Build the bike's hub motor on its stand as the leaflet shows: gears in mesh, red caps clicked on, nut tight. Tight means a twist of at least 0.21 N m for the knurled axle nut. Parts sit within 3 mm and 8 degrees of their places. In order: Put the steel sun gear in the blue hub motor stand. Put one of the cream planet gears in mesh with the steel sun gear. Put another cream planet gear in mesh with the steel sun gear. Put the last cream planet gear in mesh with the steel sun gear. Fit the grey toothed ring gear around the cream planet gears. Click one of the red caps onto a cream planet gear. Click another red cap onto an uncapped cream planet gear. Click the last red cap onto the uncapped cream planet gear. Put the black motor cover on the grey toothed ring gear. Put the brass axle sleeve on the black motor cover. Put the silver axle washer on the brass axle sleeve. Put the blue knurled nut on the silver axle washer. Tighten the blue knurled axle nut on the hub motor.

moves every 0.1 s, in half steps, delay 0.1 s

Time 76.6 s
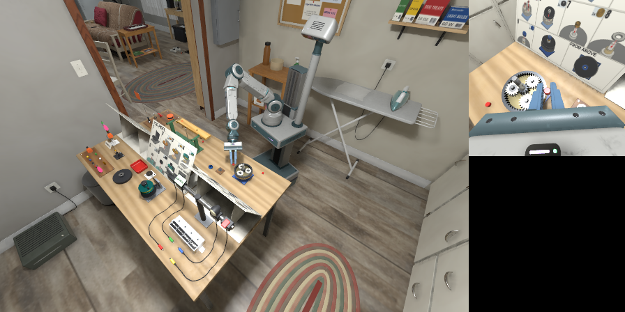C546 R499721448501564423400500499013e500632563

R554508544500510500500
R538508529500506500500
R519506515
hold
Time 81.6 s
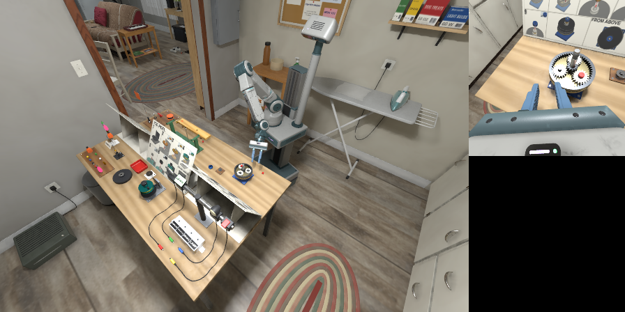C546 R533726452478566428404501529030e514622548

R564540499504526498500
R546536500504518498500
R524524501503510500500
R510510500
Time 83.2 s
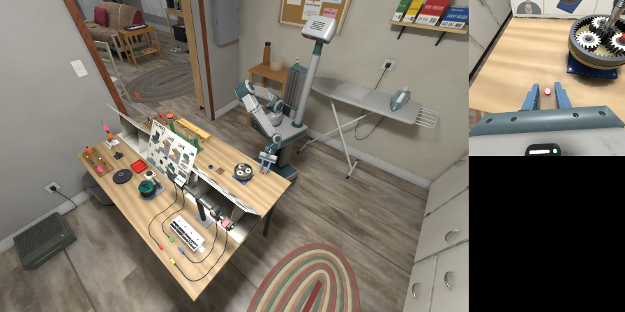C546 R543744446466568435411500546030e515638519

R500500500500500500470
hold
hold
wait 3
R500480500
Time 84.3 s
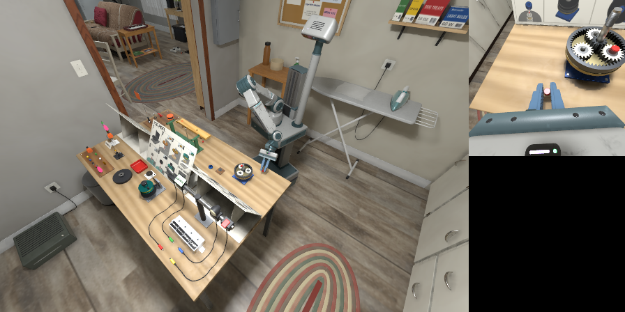C546 R542737446465568435412500547013e518632523

R478474496500532500500
R478482496500536500500
R478484496500538500500
R476488494503538500500
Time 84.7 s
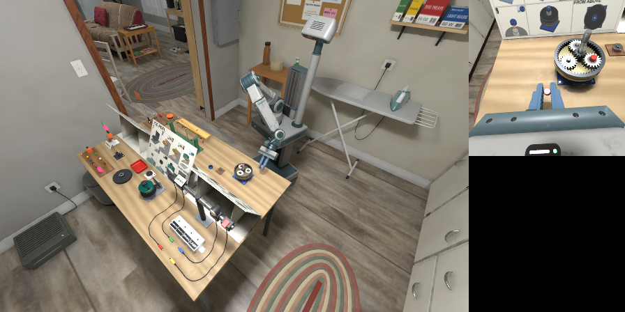C546 R538730445453568444424501565013e524628523

R476488494503538500500
R475488496500538500500
R477488497500538500500
R477488497500536500500
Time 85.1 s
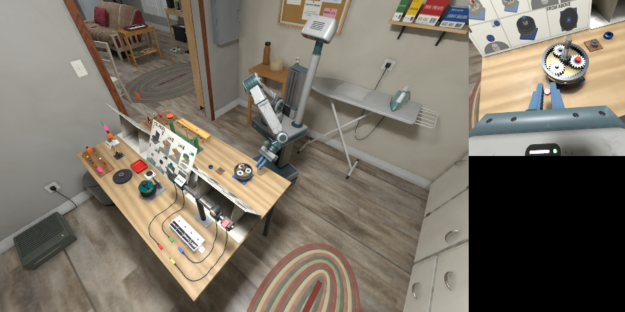C546 R533728444441569458442500582013e527629519

R478488496500536500500
R478488498500536500500
R481488498502534501500
R484490498502528501500
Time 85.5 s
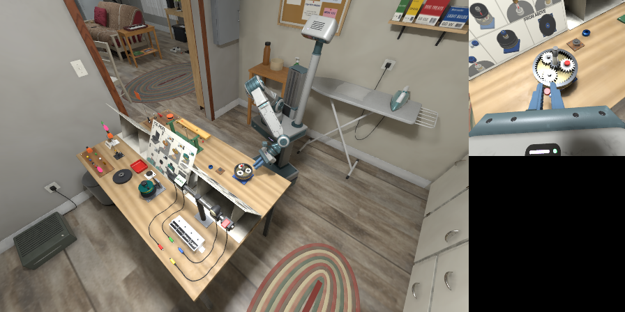C546 R528725443431569478470500595013e530631514

R490494497500520500500e500514487
R494496501e495510494
Re497504498
R500498500500500500500
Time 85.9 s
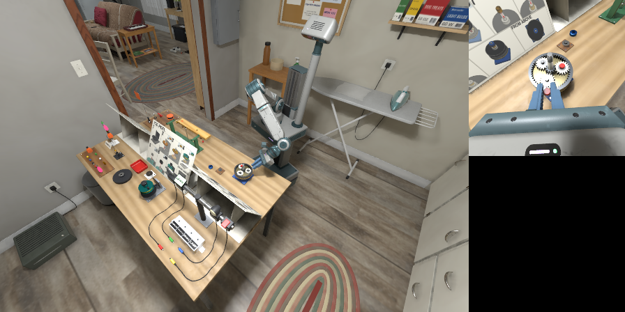C546 R525723442428568489484500599013e530633511

hold
R496500499
R478500496
R461502492
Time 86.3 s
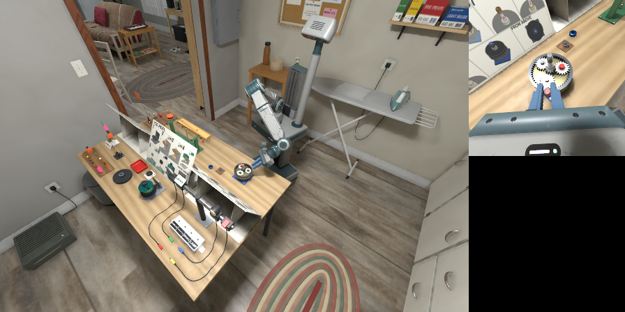C546 R525723442428568489485500599013e530634511

R461508495
R474510498499500502500
R487508497
hold
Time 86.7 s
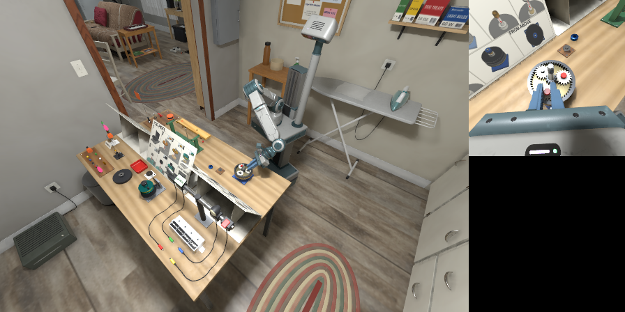C546 R518724441428568489485500599013e527635512

hold
hold
hold
R500502500501502498500
R499506502
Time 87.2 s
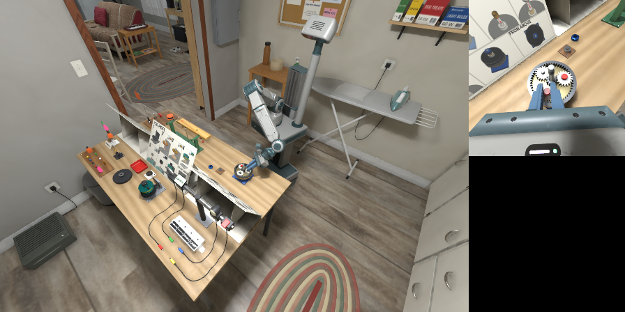C546 R517725441428568489485500599013e527635512

R497510500
R497510500
R498510499
R498510499
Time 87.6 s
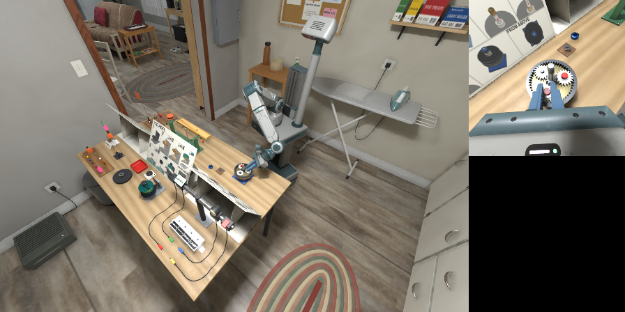C546 R517727441428568490485500599013e527636511

R497508498
R500500500
hold
hold
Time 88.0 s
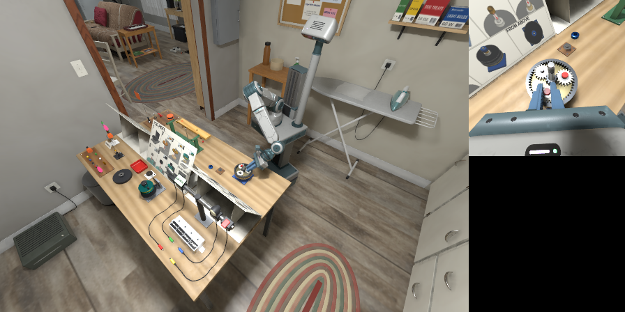C546 R517727441428568490485500599013e527636511

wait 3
R500504500
R500510500
R501512498
R500514500
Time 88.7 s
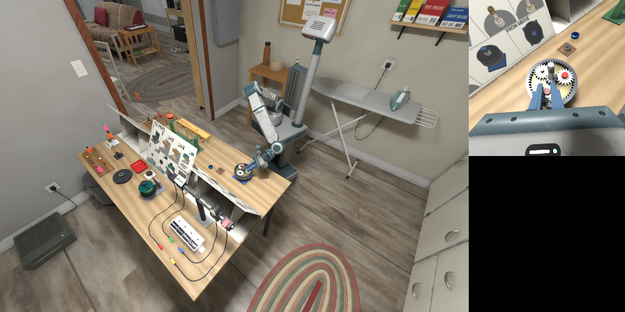C546 R517728441427568489485500599013e527637511

R500514497
R500512497
R500506497
R501500498
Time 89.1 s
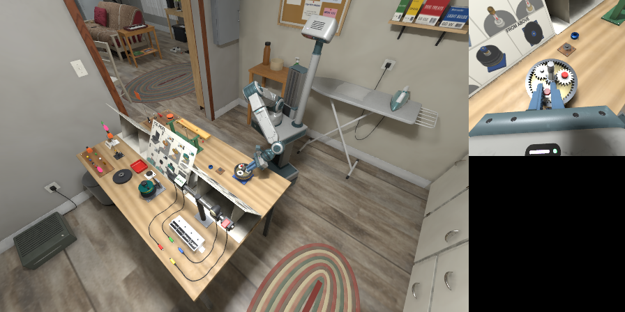C546 R517728441427568490486500599013e527637510

R501498498
hold
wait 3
R501496498
hold
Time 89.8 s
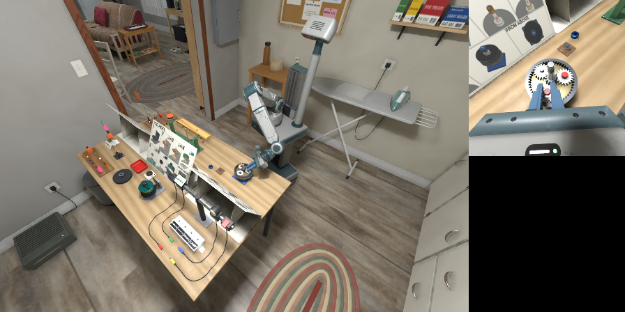C546 R517728441428568490486500599013e527636511

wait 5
R500500500
hold
hold
hold
R500500500500500500514
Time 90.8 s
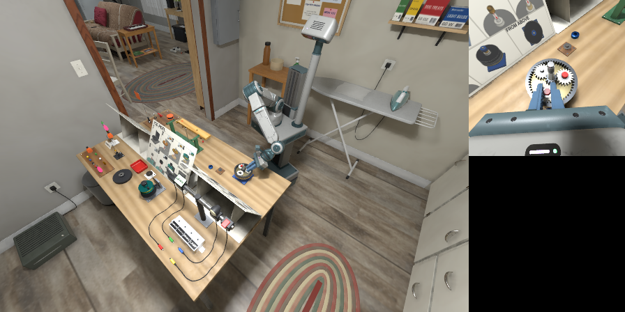C546 R517728441428568489485500599013e527636511

R500500500500500500506
hold
hold
R504492501
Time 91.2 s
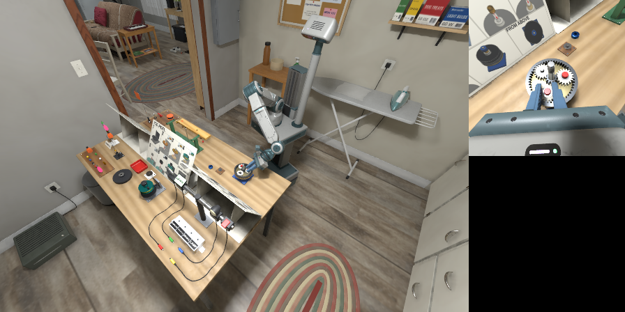C546 R517728441428568489485500599019e527636511

R513472503
R515450509501498498508
R503432522502494497500
R480422535503492492500
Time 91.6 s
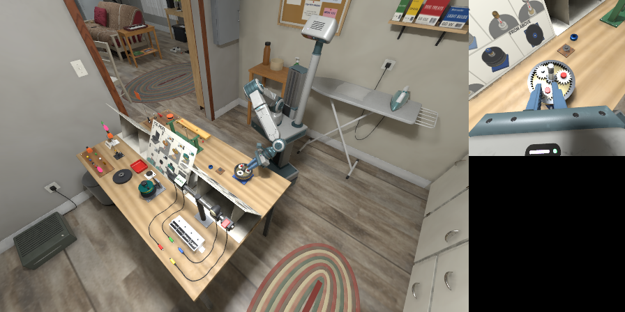C546 R519722442428569489485499599021e528633513

R460422548506488489500
R447426555507486488500e488440607
R438434561508486486500e490448611
R431446566508484486500e496454610
